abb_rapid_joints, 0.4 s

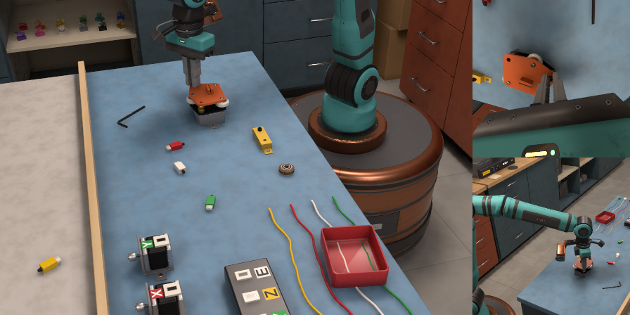R joints 9 5 103 1 72 170, 695 -91 74, 0 0 -100, 2 -100 0, 9. Camera 1587 763 698, -64 -52 -57, -62 78 -2
MoveAbsJ [8.9,5.0,102.9,0.6,71.5,169.6], vmax, fine, tool0;
g_MoveTo 8.8;

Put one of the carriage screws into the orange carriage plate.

MoveAbsJ [8.9,5.0,103.0,0.5,71.6,141.5], vmax, fine, tool0;
g_MoveTo 23.8;
